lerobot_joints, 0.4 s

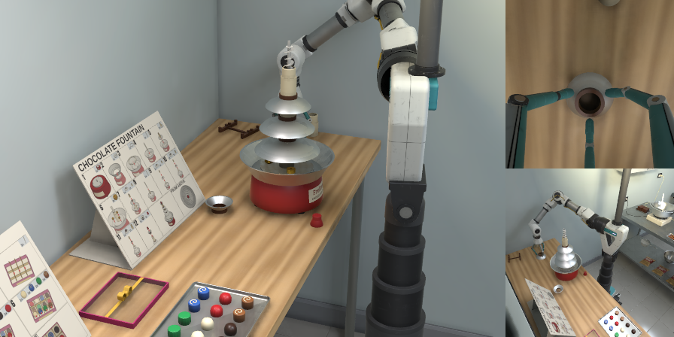R joints -15 111 -26 91 -65 50 29, 371 -586 37, 0 0 -100, -77 63 0, 61, tips 0 -37 200, 32 18 199, -32 18 200. Torso joints 389. Base. Camera 104 1889 1078, 14 -90 -42, -99 -16 0
{"j1.pos": -14.5, "j2.pos": 111.2, "j3.pos": -26.2, "j4.pos": 91.4, "j5.pos": -64.7, "j6.pos": 49.7, "j7.pos": 29.3, "grip.pos": 35, "thumb_x.pos": 0.0, "thumb_y.pos": -37.4, "thumb_z.pos": 199.5, "index_x.pos": 31.7, "index_y.pos": 18.3, "index_z.pos": 199.1, "middle_x.pos": -31.9, "middle_y.pos": 18.3, "middle_z.pos": 199.9, "t1.pos": 389.1, "forward.pos": 0.0, "left.pos": 0.0, "turn_left.pos": 0.0}

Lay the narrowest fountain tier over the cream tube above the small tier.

{"j1.pos": -15.0, "j2.pos": 110.9, "j3.pos": -25.8, "j4.pos": 91.3, "j5.pos": -65.1, "j6.pos": 49.4, "j7.pos": 29.5, "grip.pos": 35, "thumb_x.pos": 0.0, "thumb_y.pos": -37.6, "thumb_z.pos": 199.6, "index_x.pos": 31.9, "index_y.pos": 18.5, "index_z.pos": 199.1, "middle_x.pos": -32.2, "middle_y.pos": 18.4, "middle_z.pos": 199.9, "t1.pos": 389.1, "forward.pos": 0.0, "left.pos": 0.1, "turn_left.pos": 0.0}
